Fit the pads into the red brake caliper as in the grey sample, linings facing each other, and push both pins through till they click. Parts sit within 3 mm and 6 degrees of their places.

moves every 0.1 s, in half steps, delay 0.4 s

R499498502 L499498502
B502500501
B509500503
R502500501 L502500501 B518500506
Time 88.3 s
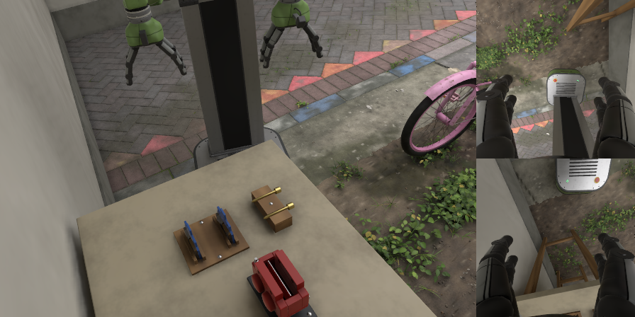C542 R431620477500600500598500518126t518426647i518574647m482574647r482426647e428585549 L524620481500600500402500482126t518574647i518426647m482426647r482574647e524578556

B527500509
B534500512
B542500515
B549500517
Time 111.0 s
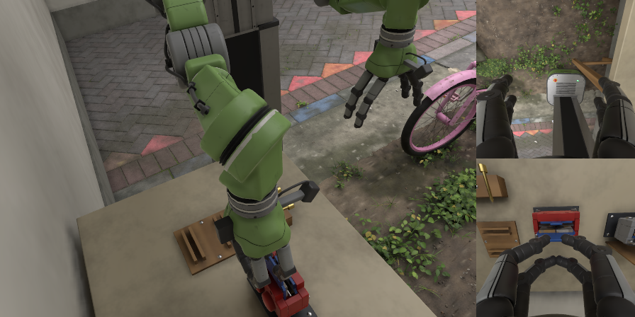C542 R495621324500600501543501410014t518486646i518516645m482506642r482495642e475571397 L565620413500600500407500463126t518574647i518426647m482426647r482574647e551578487

R500508504
R498508504
R498510504
R498506504
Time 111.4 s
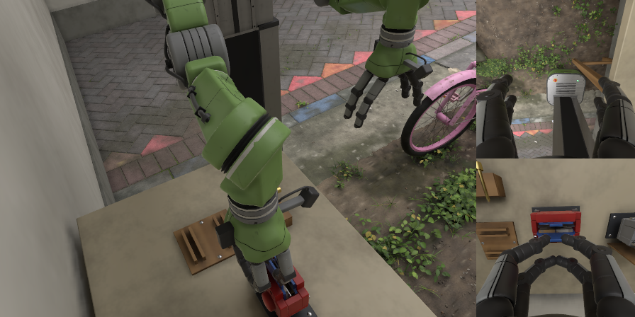C542 R495624324500600501543501410014t518486646i518516645m482506642r482495642e475572397 L565620413500600500407500463126t518574647i518426647m482426647r482574647e551578487

R501502503
hold
hold
hold
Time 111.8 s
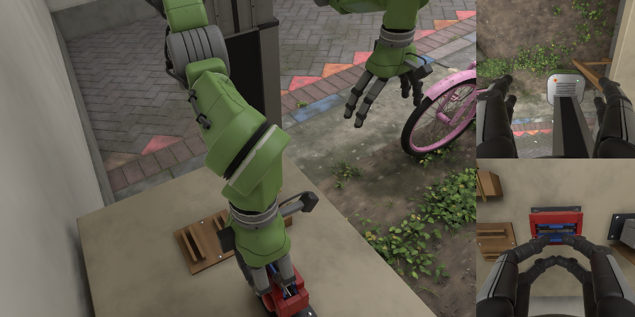C542 R495627324500600501543501410014t518486646i518516645m482506642r482495642e474572398 L565620413500600500407500463126t518574647i518426647m482426647r482574647e551578487

Rt500509496i500486494m500492496r500508496
Rt500501500i500499500m500499500r500501500
Rt500499500i500501500m500501500r500499500
R498498504t500499500i500501500m500501500r500499500
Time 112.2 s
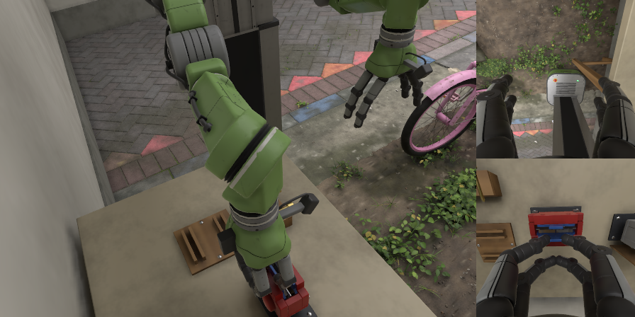C542 R495627324500600501543501410015t518485646i518516646m482506642r482495642e475572398 L565620413500600500407500463126t518574647i518426647m482426647r482574647e551578487

Rt500498500i500502500m500502500r500498500
Rt500498500i500502500m500502500r500498500
Rt500497500i500503500m500502500r500498500
hold
Ri500503500
Rt500498500
R500492504t500499499
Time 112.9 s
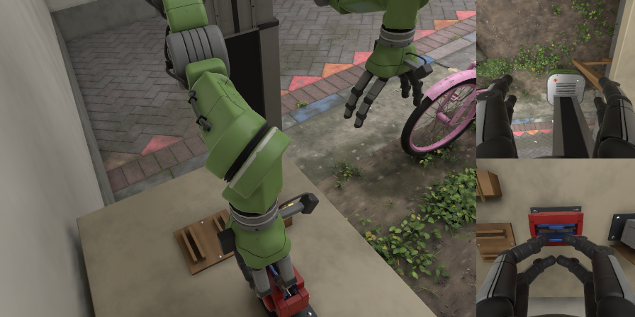C542 R495627324500600501543501410020t518483646i518518646m482509643r482492643e474572398 L565620413500600500407500463126t518574647i518426647m482426647r482574647e551578487

R500480504
R504464511t500501500i500499500m500505501r500494501
R508450524t500500501i500499501m500508503r500491503
R520456550m500508503r500491503
R533482581m500506502r500494502
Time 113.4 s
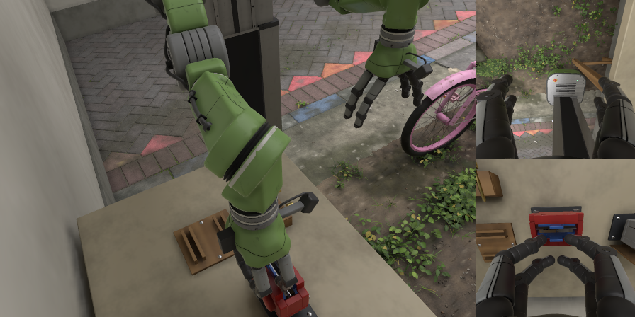C542 R495626324500600501543501410026t518480646i518521646m482510643r482491643e474572398 L565620413500600500407500463126t518574647i518426647m482426647r482574647e551578487

R538504595m500504501r500496501
R532510583
R526508569
R525508566
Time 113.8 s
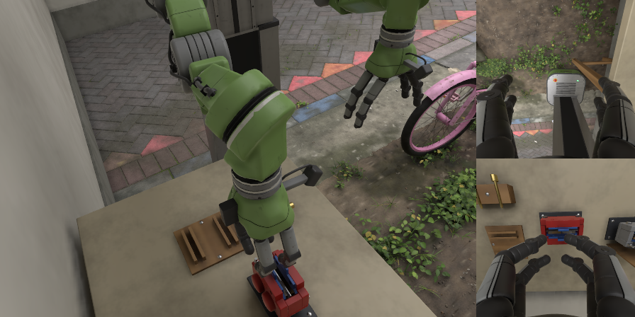C542 R498618330500600500543500410025t518480646i518521647m482517646r482482645e475575400 L565620413500600500407500463126t518574647i518426647m482426647r482574647e551578487

R531510582
R539512597
R541518601
R537526592
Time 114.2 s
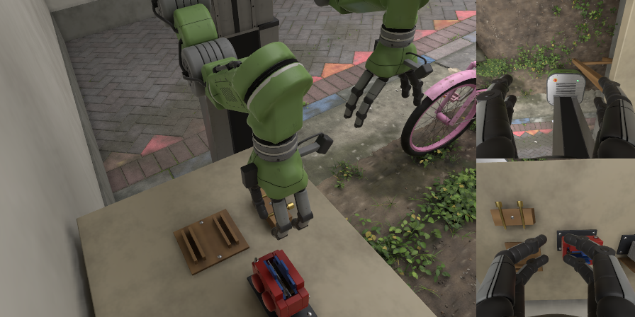C542 R504620347500600500543500410025t518480646i518521647m482520646r482480646e477585412 L565620413500600500407500463126t518574647i518426647m482426647r482574647e551577487

R525538566
R514546538
R507542517
R502528505
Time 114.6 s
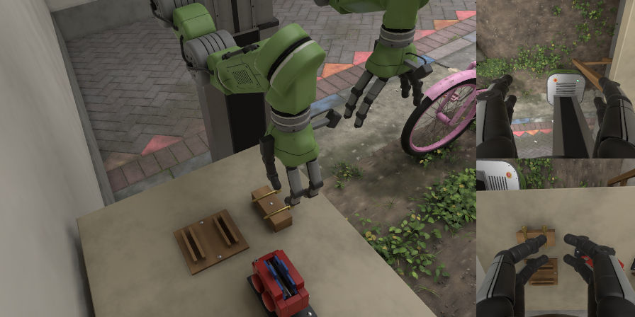C542 R512624366500600500543500410025t518480646i518521647m482520646r482480646e477588427 L565620414500600500407500463126t518574647i518426647m482426647r482574647e551577487

hold
R499502502
hold
hold
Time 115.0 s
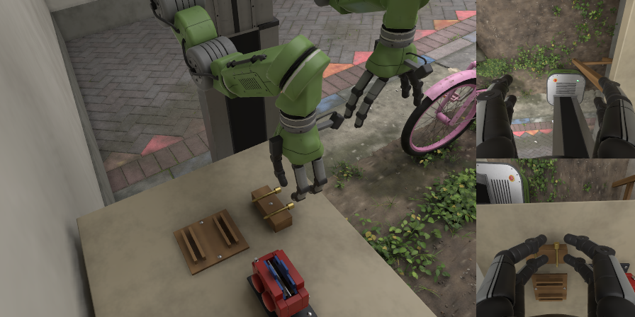C542 R515632373500600501543501410025t518480646i518521647m482520646r482480646e476595434 L565620413500600500407500463126t518574647i518426647m482426647r482574647e551578486

R499498502
hold
R499506502
R499518502
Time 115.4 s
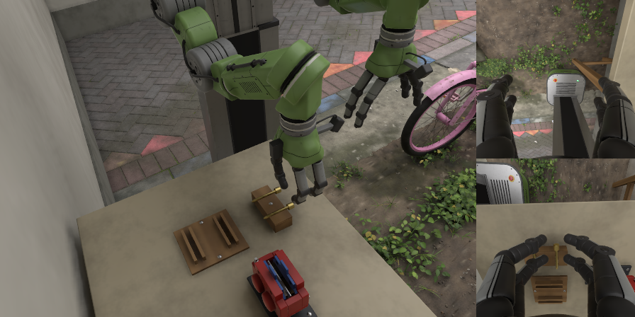C542 R515633373500600501543501410025t518480646i518521647m482520646r482480646e476596434 L565620414500600500407500463126t518574647i518426647m482426647r482574647e551578487

R499530502
R499540502498500499500
R497540501
R499530502
R499516502
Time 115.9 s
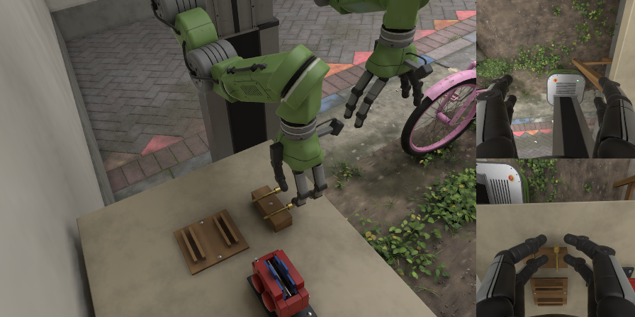C542 R515636373500600501543501410025t518480646i518521647m482520646r482480646e476597435 L565620413500600500407500463126t518574647i518426647m482426647r482574647e551578487

hold
R499500502
hold
hold
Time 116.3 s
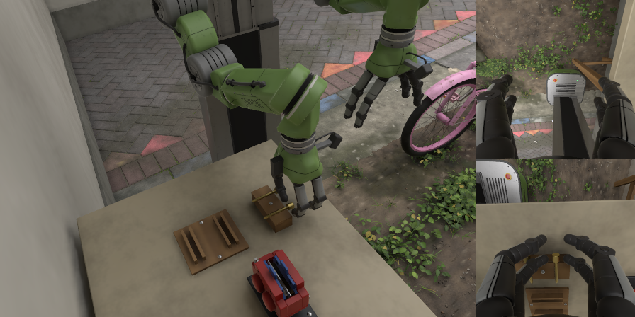C542 R515643373500600500543500410025t518480646i518521647m482520646r482480646e475600436 L565620413500600500407500463126t518574647i518426647m482426647r482574647e551578487

hold
hold
R497500501
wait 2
R500498500
hold
Rt500502500i500497500m500498500r500502500
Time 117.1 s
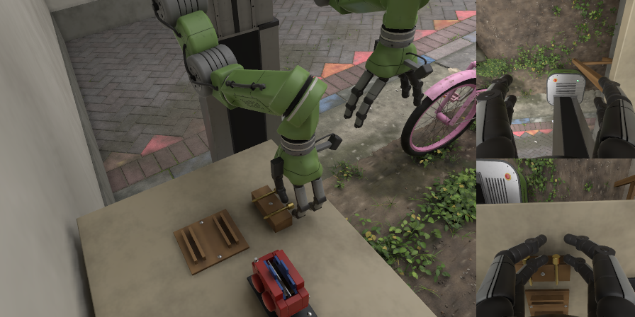C542 R515644373500600500543500410025t518480646i518521647m482520646r482480646e475601436 L565620413500600500407500463126t518574647i518426647m482426647r482574647e551578487

Rt500504500i500495500m500496500r500504500
Rt500504500i500495500
Rt500504500i500495500m500496500r500504500
Rt500504500i500495500m500496500r500504500
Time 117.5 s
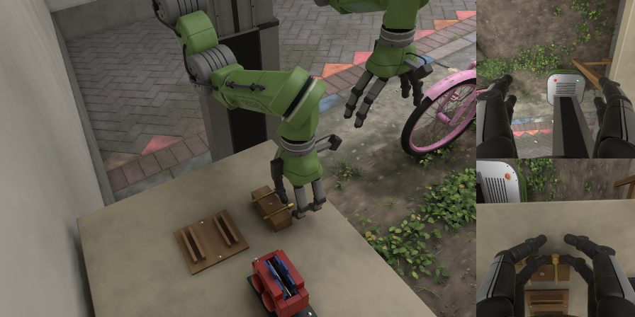C542 R515644373500600500543500410025t518480646i518521647m482520646r482480646e475600436 L565620413500600500407500463126t518574647i518426647m482426647r482574647e551578487

Rt500504500i500495500m500496500
Rt500504500i500495500m500496500r500504500
Rt500504501i500495500m500496501r500504501
Rt500504500i500495500m500501500r500499500
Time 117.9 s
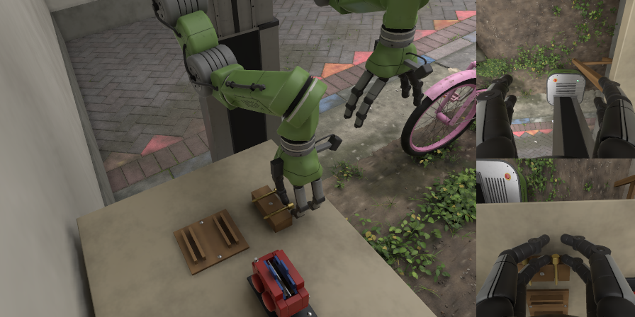C542 R515644373500600500543500410014t518485646i518515647m482516646r482484646e475600436 L565620413500600500407500463126t518574647i518426647m482426647r482574647e551578487

Rt500505500i500495500m500501500
Ri500498499m500498499r500502499
Rt500503499i500495498m500492498r500508498
Rt500506497i500490495m500487496r500513496
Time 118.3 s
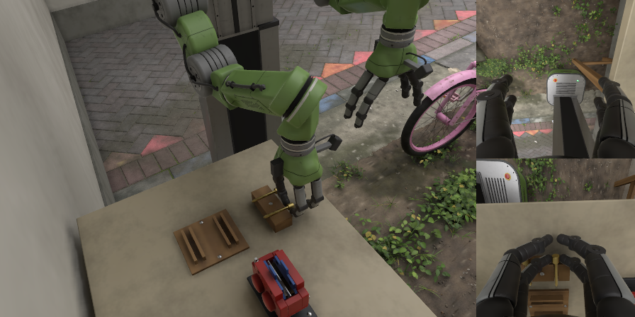C542 R515644373500600500543500410003t518490647i518509647m482513647r482487647e475600436 L565620413500600500407500463126t518574647i518426647m482426647r482574647e551578487

hold
R499496502t500502499i500496498m500493498r500506498
R499488502r500506498
R500474500t500501499
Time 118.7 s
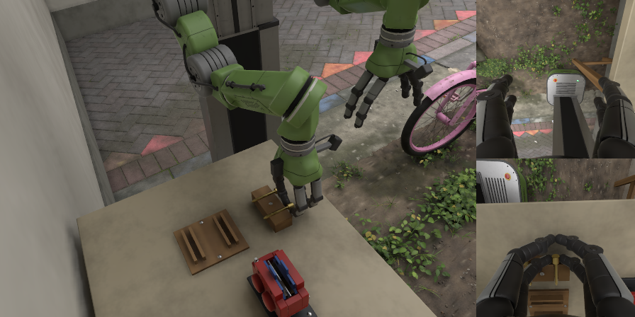C542 R515644373500600500543500410000t518493646i518506646m482512647r482488647e475600436 L565620413500600500407500463126t518574647i518426647m482426647r482574647e551578487

R504454491496500500500
R512444477494500499500
R526454448492500498500
R536472424492500498500
R542484411492500498500
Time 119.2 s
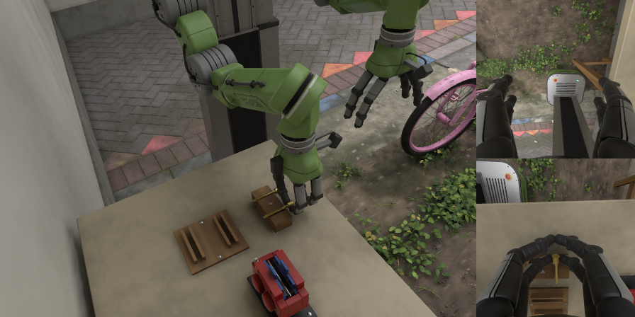C542 R515641373500600500543500410000t518493646i518506646m482512647r482488647e475600436 L565620413500600500407500463126t518574647i518426647m482426647r482574647e551578487

R543488410490500497500
R541490413490500497500t500503499
R538490418490500497500
R528492431490500497500
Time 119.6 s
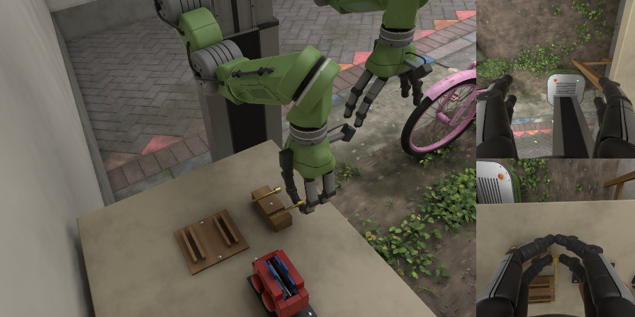C542 R520633363501600495543495410000t518492646i518506646m482512647r482488647e480594428 L565620414500600500407500463126t518574647i518426647m482426647r482574647e551578487

R514494445490500497500
R501498462t500502499
R493500479
Ri500497499
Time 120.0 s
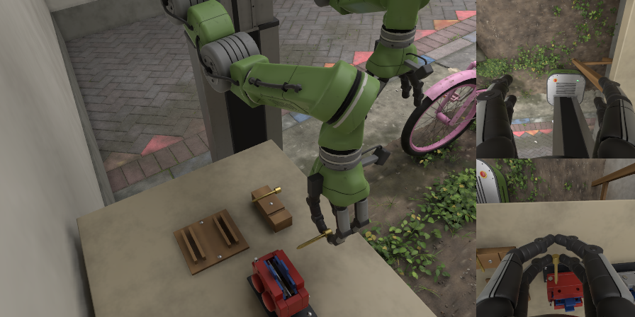C542 R529631344502600490543490410000t518493646i518506646m482512647r482488647e488584415 L565620413500600500407500463126t518574647i518426647m482426647r482574647e551578487

R496498500
hold
hold
R499500502
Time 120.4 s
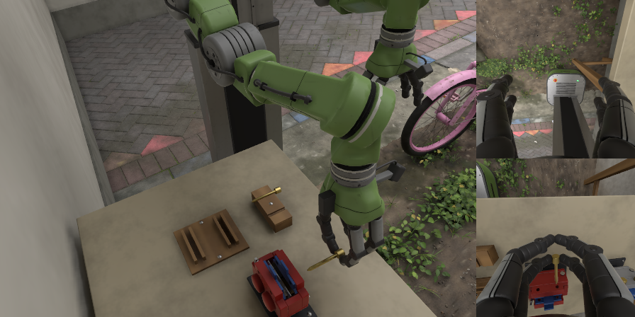C542 R530631335503599486543487411000t518493646i518506646m482512647r482488647e489579410 L565620413500600500407500463126t518574647i518426647m482426647r482574647e551578487

R497502501
R494502499i500496498
R489502499499500502500
R489504499
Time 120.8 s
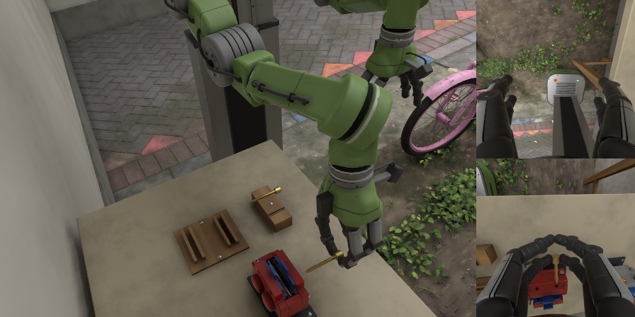C542 R530631335503599486543486411000t518493646i518506646m482512647r482488647e489579410 L565620413500600500407500463126t518574647i518426647m482426647r482574647e551578487

R489502499
R490500497
R490498497
R487498498
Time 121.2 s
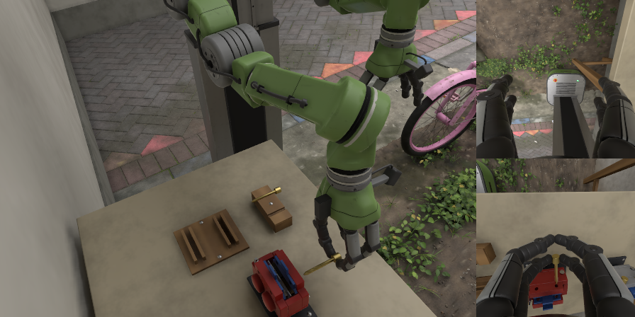C542 R528632334502599486543486411000t518493646i518505646m482512647r482488647e489579410 L565620413500600500407500463126t518574647i518426647m482426647r482574647e551578487

R487498498i500497499
R490498497
R490498497
R489498499
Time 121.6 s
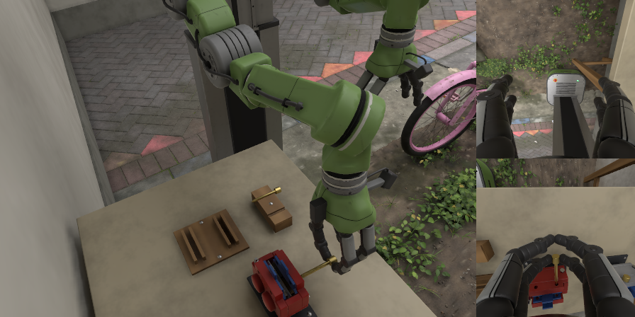C542 R527632333502599486543486411000t518493646i518505646m482512647r482488647e488579409 L565620413500600500407500463126t518574647i518426647m482426647r482574647e551578487

R489498499i500496498
R489498499
R488498496
R488498496
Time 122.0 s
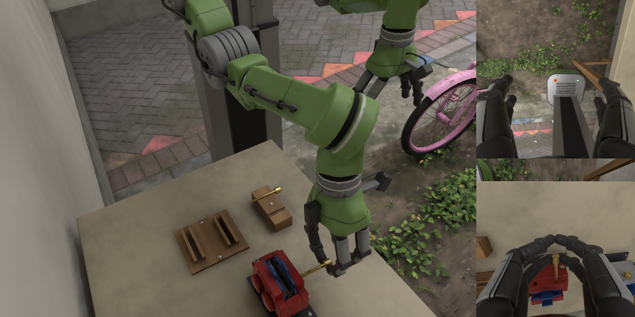C542 R525632332502599486543486411000t518493646i518506646m482512647r482488647e487579409 L565620413500600500407500463126t518574647i518426647m482426647r482574647e551578487

hold
Ri500497499
hold
hold
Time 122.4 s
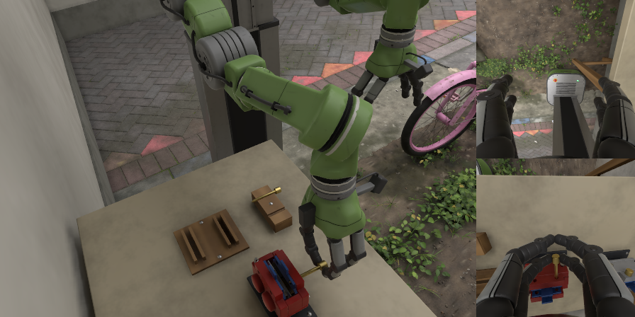C542 R523632331502599486543486411000t518493646i518505646m482512647r482488647e486579409 L565620413500600500407500463126t518574647i518426647m482426647r482574647e551578487

Rt500501499i500498499m500494498r500506498
Rt500497500i500503500m500499499r500502499
Rt500492500i500509500m500503499r500497499
Rt500491501i500511501m500505500r500496500
Rm500504500r500496500
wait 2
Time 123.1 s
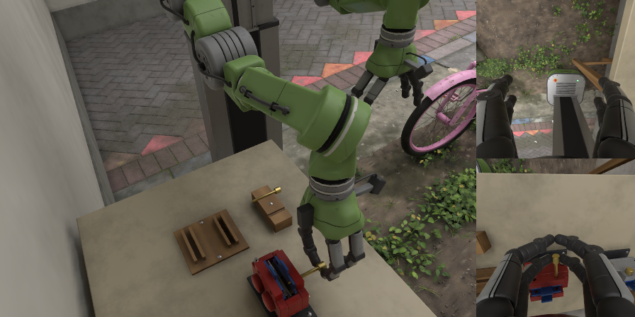C542 R522632331502599486543486411000t518491646i518507646m482513647r482487647e486579408 L565620413500600500407500463126t518574647i518426647m482426647r482574647e551578487

hold
R504498506
R512496508502500496500
R517496511503500495500
R519496512503500495500
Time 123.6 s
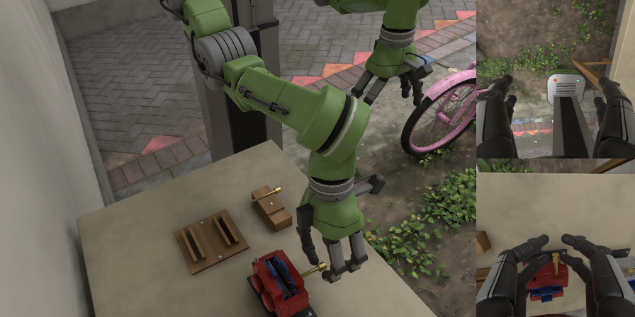C542 R522632331502599486543486411018t518483647i518517647m482517647r482483647e486579408 L565620413500600500407500463126t518574647i518426647m482426647r482574647e551578487

R513496511
R506496505
R501498503499500497500
hold
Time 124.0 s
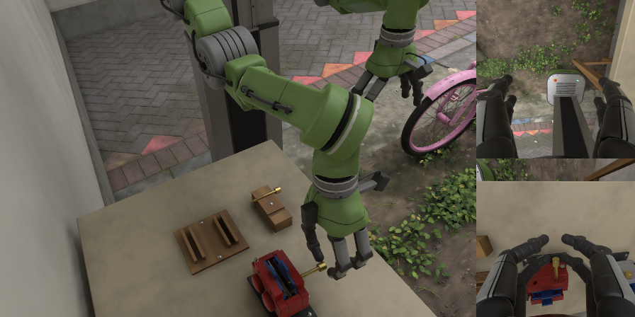C542 R525632332504599487543486411018t518483647i518517647m482517647r482483647e486579408 L565620413500600500407500463126t518574647i518426647m482426647r482574647e551578487

hold
hold
Rt500506500i500494500m500494500r500505500
hold
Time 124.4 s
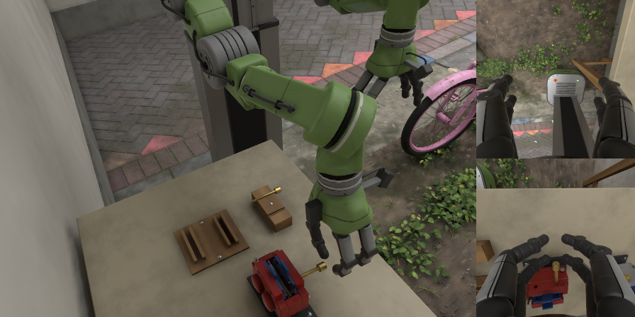C542 R526632333506599487542486411018t518483647i518517647m482517647r482483647e487579409 L565620413500600500407500463126t518574647i518426647m482426647r482574647e551578487

Rt500506500i500494500m500494500r500505500
Rt500506500i500494500m500494500r500505500
Rt500506500i500494500m500494500r500505500
Rt500506500i500494500m500494500r500505500
R496498500r500505500
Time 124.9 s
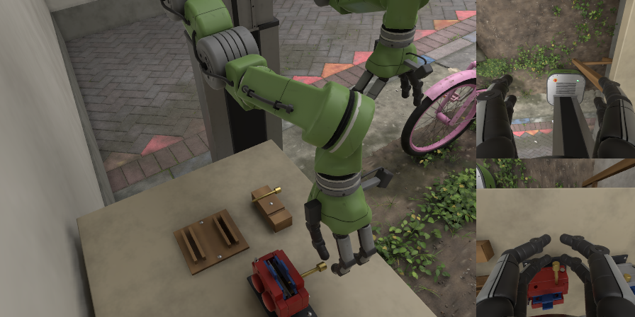C542 R526632333506599487542486411010t518487647i518513647m482514647r482486647e486580409 L565620413500600500407500463126t518574647i518426647m482426647r482574647e551578487

R487498498t500505498i500493497m500494497r500505498
R482498496i500493497m500494497r500505498
R479498494
R476498490t500505498i500492497m500493498r500506498
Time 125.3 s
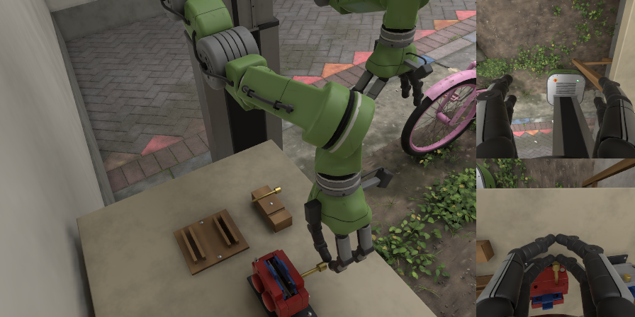C542 R526632333506599487542486411000t518494647i518507648m482507647r482491647e486580409 L565620413500600500407500463126t518574647i518426647m482426647r482574647e551578487

R472498488
R470498488
R467500486499500502500t500504498i500494497m500495498r500505498
R461500483
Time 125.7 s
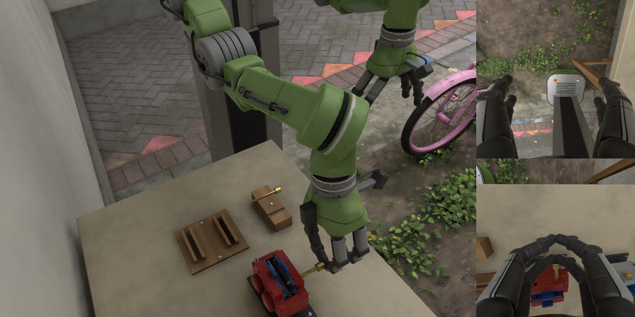C542 R524631332507599487543486411000t518495647i518507647m482506647r482493647e485580408 L566620414500600500407500463126t518574647i518426647m482426647r482574647e551578487

R462500486t500503498
R464500487t500504498m500494497
R470500488i500493497r500506497
R478500491t500504498i500494497
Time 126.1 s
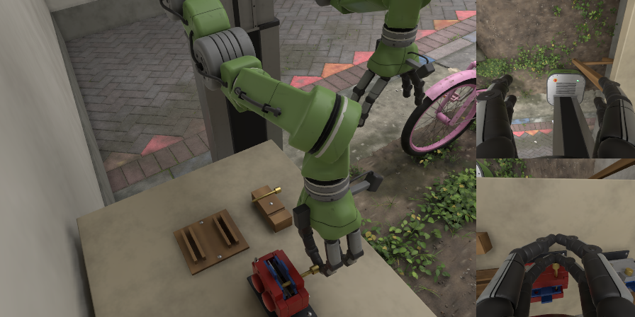C542 R521631331506599488543486411000t518495647i518507648m482505647r482492647e484579407 L566620414500600500407500463126t518574647i518426647m482426647r482574647e551578487

R478500491
hold
Rr500506498 L492498498
Rt500503498
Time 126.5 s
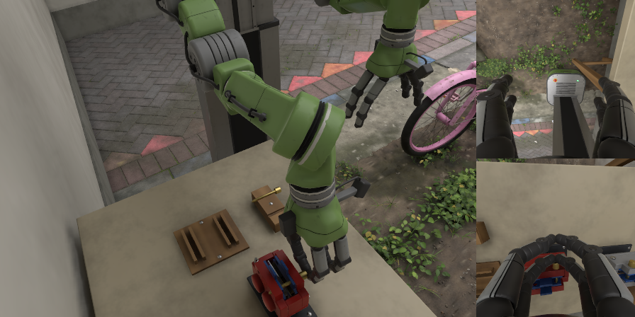C542 R517631329507599488543486411000t518494647i518506647m482505647r482492647e482579406 L566620414500600500407500463126t518574647i518426647m482426647r482574647e551578487

R483500494t500501498i500496498m500496498r500504498
R492500498t500494499i500504499m500503499r500498499
R509500513t500487500i500513500m500512500r500490500
R530500535t500486501i500515501m500514500r500488500
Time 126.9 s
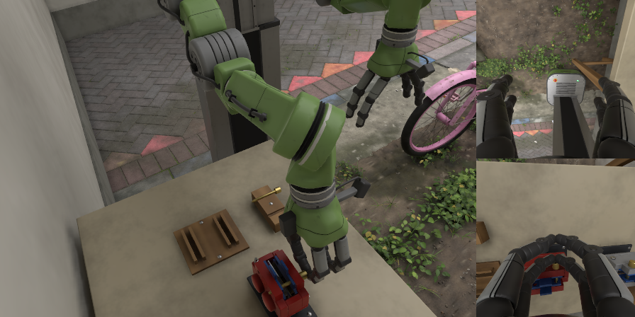C542 R517631329507599488543486411000t518494647i518506647m482505647r482492647e482579406 L566620414500600500407500463126t518574647i518426647m482426647r482574647e551578487

R531500563504500502500t500491501m500514501
R512500589505500503500t500497500i500505500m500506500
R490500602507500504500
R477502609509500504500
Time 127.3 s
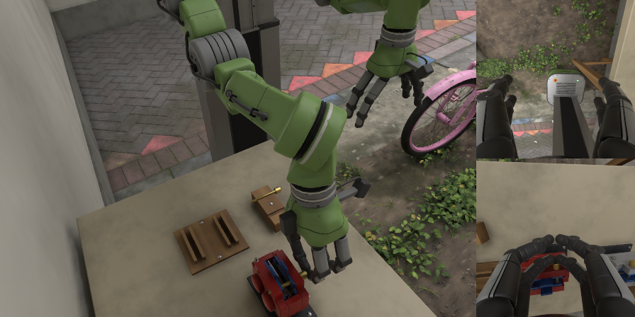C542 R517632329506599487543486411006t518488646i518510646m482508646r482490646e482580407 L565620413500600500407500463126t518574647i518426647m482426647r482574647e551578486

R471502608509500504500
R469504607509500504500t500501500i500499500
R471504604509502504500
R473504598510502503500
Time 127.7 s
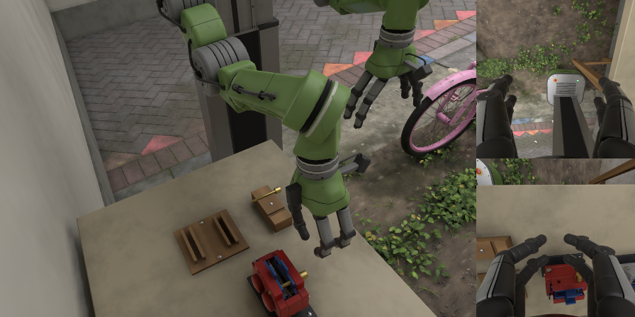C542 R520632345505599490543489410025t518479646i518521647m482520647r482480646e482589418 L565620413500600500407500463126t518574647i518426647m482426647r482574647e551578487

R478504585510500503500
R481502569507500504500
R486502551
R489502535504500502500
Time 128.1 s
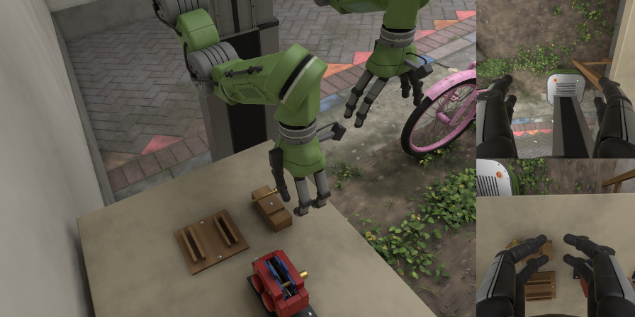C542 R514632367502600495543494410024t518480646i518520647m482520647r482480646e476597433 L565620413500600500407500463126t518574647i518426647m482426647r482574647e551578487

R493502519
R498500508
hold
hold
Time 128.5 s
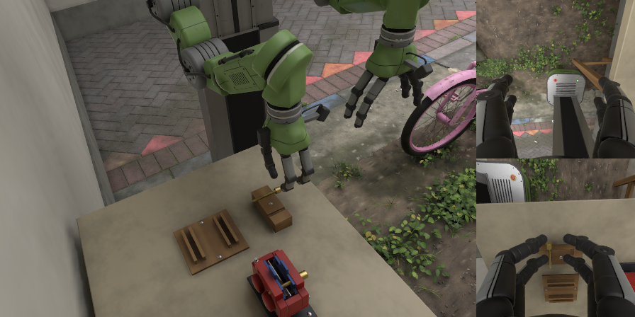C542 R510633382501600499542498409024t518480646i518520647m482520647r482480646e471599443 L565620413500600500407500463126t518574647i518426647m482426647r482574647e551578486

hold
R498510504
R498524504
R497538501e496514504
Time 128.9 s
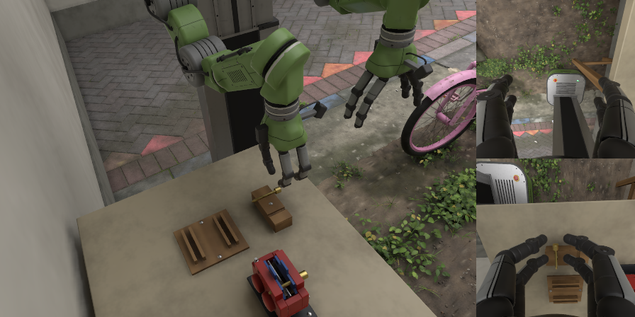C542 R509633384500600500542500409024t518480646i518520647m482520647r482480646e470599445 L565620413500600500407500463126t518574647i518426647m482426647r482574647e551578486

R498542499e494510508
R499538502e494508508
R499526502e497510505
Re499506502
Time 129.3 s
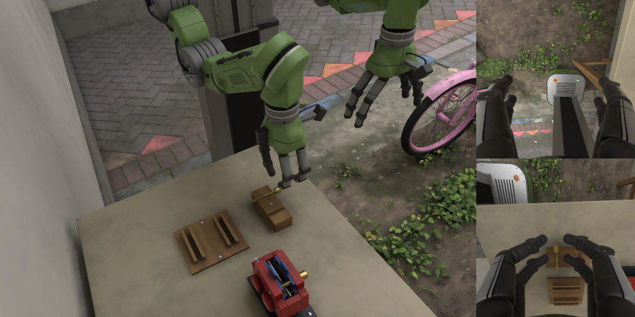C542 R509636385500600500542500409024t518480646i518520647m482520647r482480646e470600445 L565620413500600500407500463126t518574647i518426647m482426647r482574647e551578486

R499502502
hold
hold
Rt500502500i500497500m500497500r500502500
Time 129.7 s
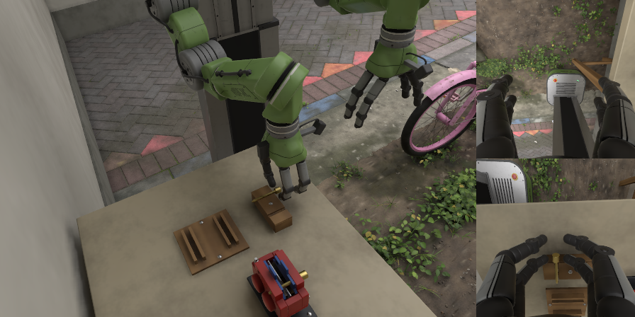C542 R509643384500600500542500409024t518480646i518520647m482520647r482480646e469602446 L565620413500600500407500463126t518574647i518426647m482426647r482574647e551578486

Rt500504500i500495500m500495500r500505500
Rt500504500i500495500m500495500
Rt500504500i500495500m500495500r500505500
Rt500504500i500495500m500495500r500505500
Rt500504500i500495500m500495500r500505500
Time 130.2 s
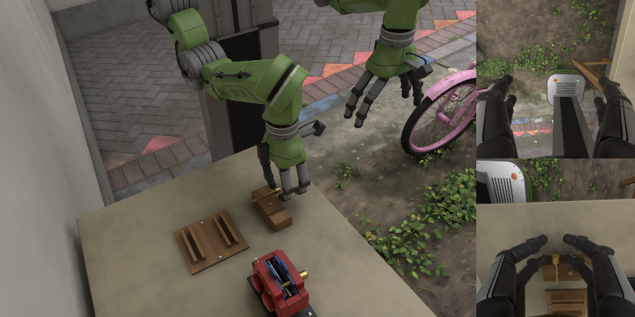C542 R509644384500600500542500409021t518481646i518518647m482519647r482481646e469603447 L565620413500600500407500463126t518574647i518426647m482426647r482574647e551578486

Rt500504500i500495500m500498500r500505500
Rt500504501i500495500m500500499r500500499
Rt500504500i500495500m500500499r500499499
Rt500505500i500495500
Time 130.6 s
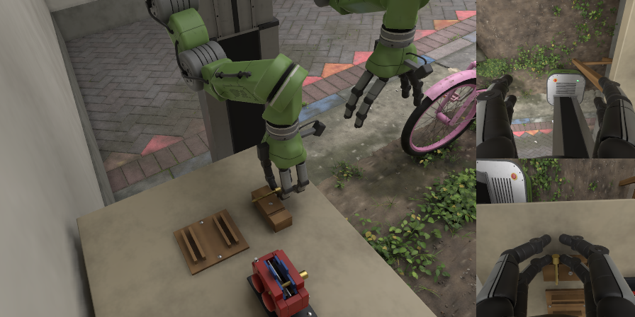C542 R509644384500600500542500409010t518487646i518512647m482513647r482486647e469603447 L565620413500600500407500463126t518574647i518426647m482426647r482574647e551578486

Rt500502499i500498499m500496499r500504499
Rt500504497i500494496m500491497r500509497
Rt500503498i500495497m500493498r500507498
Rt500502499i500496498m500495498
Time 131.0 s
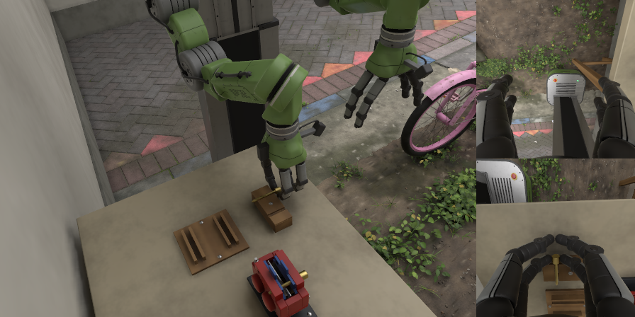C542 R509644384500600500542500409000t518492647i518507647m482514647r482486646e469603447 L565620413500600500407500463126t518574647i518426647m482426647r482574647e551578486

R499496502i500497499
R499486502
R500474500
R506454487
